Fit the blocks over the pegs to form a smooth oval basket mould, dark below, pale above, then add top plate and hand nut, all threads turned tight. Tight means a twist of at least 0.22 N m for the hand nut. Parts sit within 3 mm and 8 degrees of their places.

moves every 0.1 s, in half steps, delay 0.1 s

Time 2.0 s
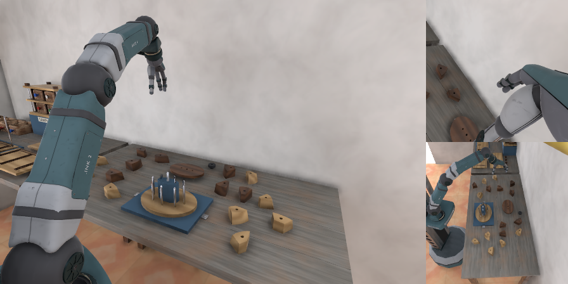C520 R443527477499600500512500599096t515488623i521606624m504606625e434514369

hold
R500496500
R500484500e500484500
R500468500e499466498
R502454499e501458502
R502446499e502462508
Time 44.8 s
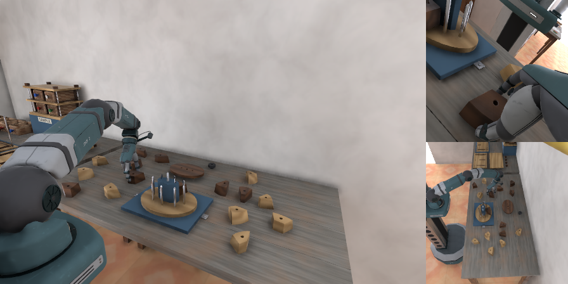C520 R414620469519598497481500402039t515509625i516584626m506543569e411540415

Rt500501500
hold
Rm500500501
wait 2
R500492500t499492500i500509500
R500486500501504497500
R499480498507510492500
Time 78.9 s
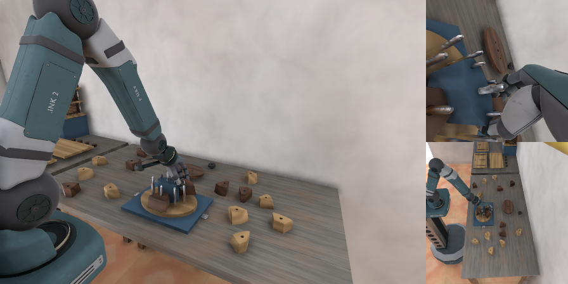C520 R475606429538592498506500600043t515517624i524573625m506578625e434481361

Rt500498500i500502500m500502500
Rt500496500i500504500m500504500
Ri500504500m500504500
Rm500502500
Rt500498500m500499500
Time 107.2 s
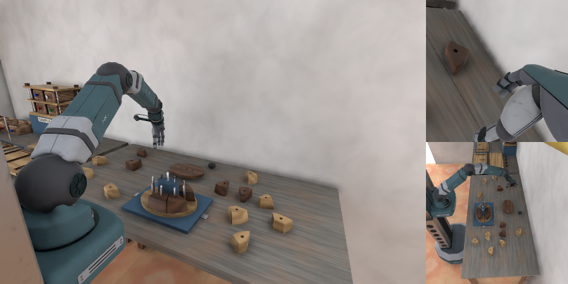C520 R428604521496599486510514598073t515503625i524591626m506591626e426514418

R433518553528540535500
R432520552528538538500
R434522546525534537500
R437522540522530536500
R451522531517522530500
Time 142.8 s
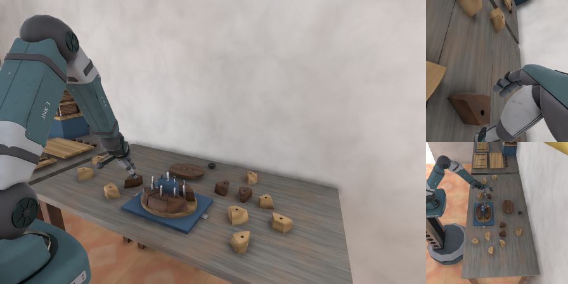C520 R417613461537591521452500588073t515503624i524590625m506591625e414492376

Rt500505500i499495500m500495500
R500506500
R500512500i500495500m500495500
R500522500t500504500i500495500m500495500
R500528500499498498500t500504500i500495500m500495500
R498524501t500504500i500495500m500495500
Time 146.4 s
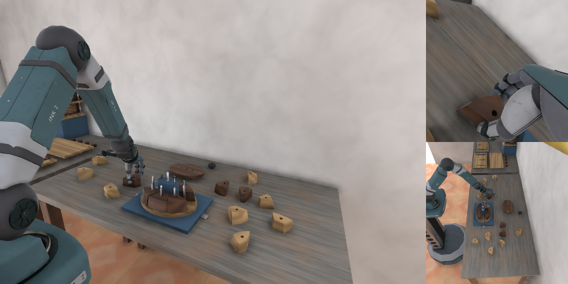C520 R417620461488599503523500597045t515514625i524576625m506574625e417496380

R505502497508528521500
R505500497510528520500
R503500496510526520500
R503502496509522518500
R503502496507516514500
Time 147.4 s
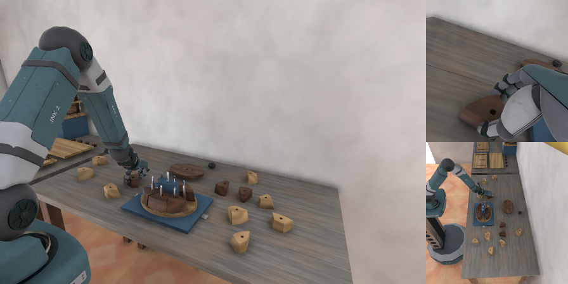C520 R418620461466591522556500583046t515514625i524576626m506575625e418496380

Rt500507499m501498500
Rt500512499i499494499m501496500
Rt500516497i499492498m501494499
hold
R502494499i499492499
R505484497t501515498
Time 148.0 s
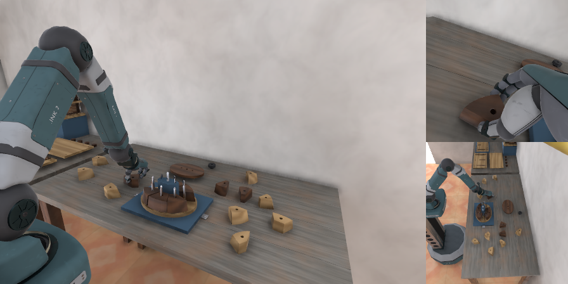C520 R418620461466591522555500583044t515516624i524575625m506575625e418496380

R517472494499500498500m500493498
R528460489498502496500
R544448481497502495500
R556438474496504493500
R563434469494504492500t502514498i498491498
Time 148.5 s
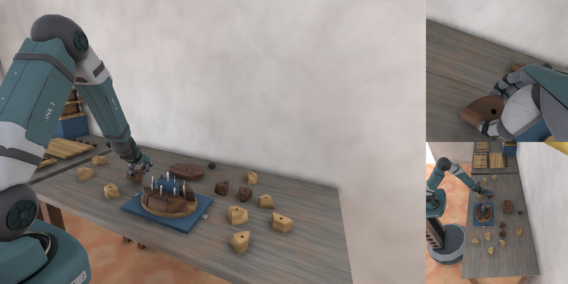C520 R424612459469593522556500583044t515517624i525576626m506575625e420491373

R565434464493504490500
R568434462493504490500
R571436458493504490500
R567442456493504490500
R563452456492504493500
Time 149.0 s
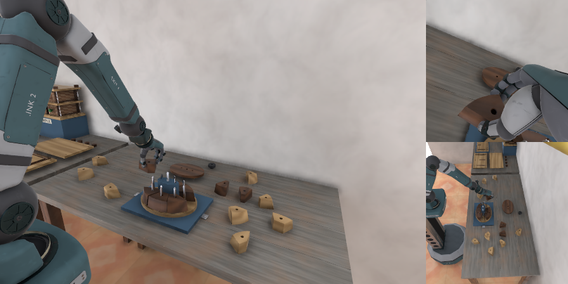C520 R441594449477596518559499580044t515516624i524576625m506575625e422481356

R556470459493504495500
R546490466495504494500
R531504478
R518514487
R509516496497500499500
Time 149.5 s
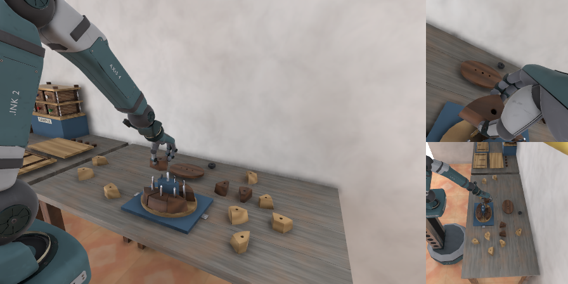C520 R454588439483598514562500578044t515516624i524576625m506575625e423478347

R504512498
R502506499
hold
hold
R500500500502500499500
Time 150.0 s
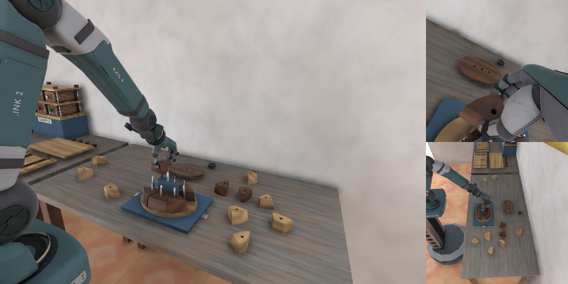C520 R455591439484598512562501578044t515516624i524576625m506575625e424479349

R498502501504502500500
R498506501507506501500
R498510501508506503500
R497510499505504502500
R497510499505504502500
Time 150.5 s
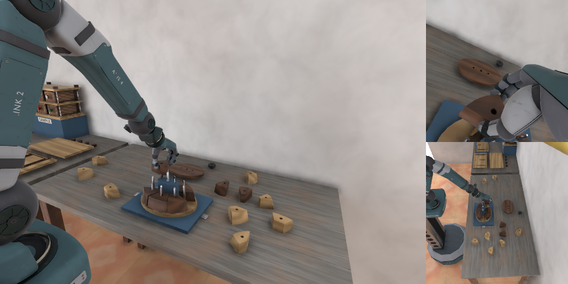C520 R455592439483597517564498577044t515516624i524576625m506575625e424479349

R500512500
R500512500
R499510498
R499510498
R500512500
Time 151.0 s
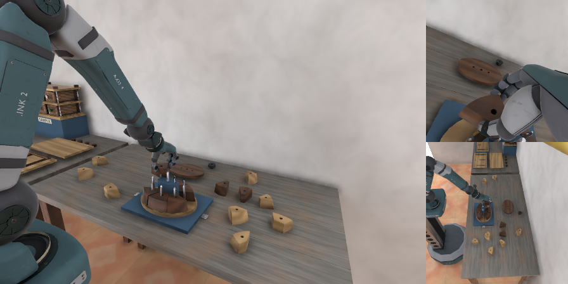C520 R455595439483596520566496575044t516516624i524576625m506574625e425479351

R500512500
R500512500
R500510500
R500510500
R500510500
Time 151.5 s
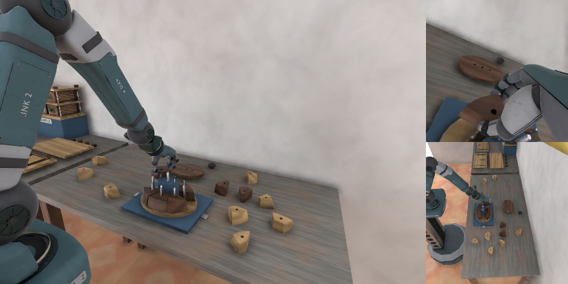C520 R455598439483596520566496575044t516516624i524576625m506574625e426480353

R500512500
R500512500
R500512500
R500510500
R500512500
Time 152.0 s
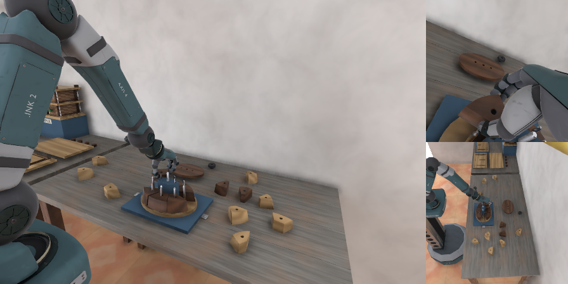C520 R455601439483596520566496575044t515516624i524576625m506574625e427482356

R500512500
R502510499501502502500
R502510499504504503500
R501512497504508504500
R503512496505508506500
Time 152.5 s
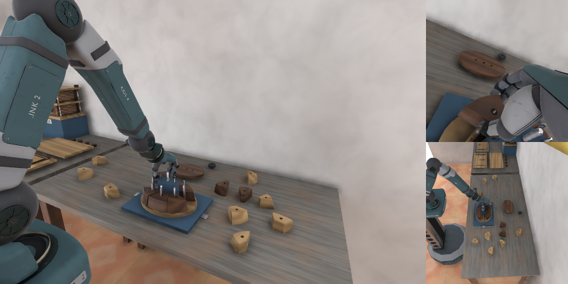C520 R455604439482596521567496574044t515516624i524576625m506574625e428483358

R503510496504508504500
R503510496504508504500
R504508498504508504500
hold
R502502499
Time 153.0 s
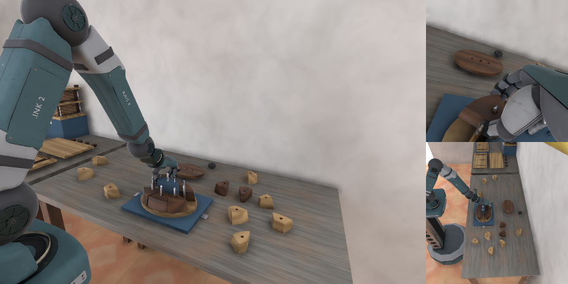C520 R455607438479594526572496569044t515516624i524576625m506574625e429484360

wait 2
Rt501510499i499493499m500496499
Rt500503500i500498500m500499500
Rt500499500i500501500m500501500
Rt500497500i500504500m500504500
Rt500496500i500504500m500505500
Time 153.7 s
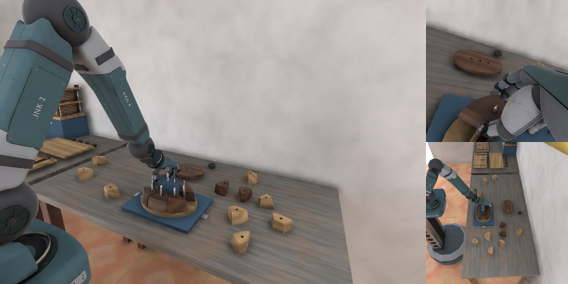C520 R455607438479594527573496569045t515515624i525577625m506575625e429484360

hold
Rt500496500
Rt500496500
Rt500495500
hold
R499498498t500494500
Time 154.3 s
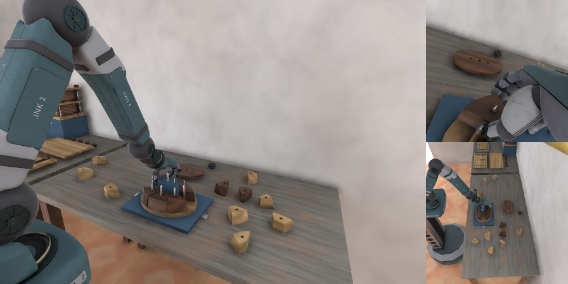C520 R455607438479594527573496568051t515514624i525580625m506579625e429484360

R499494498
R499484498t501493500
R497466499
R498448501
R500438500t504495500
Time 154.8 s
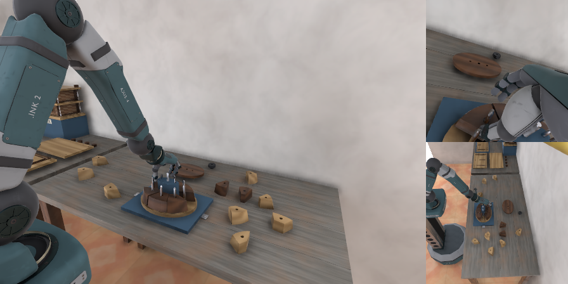C520 R455602438479594527573496569053t513512624i525580625m506579625e428483358

R500438500
R500450500t502501500i499500500m500501500
R500468500t499504500
R500484500t499505500
hold
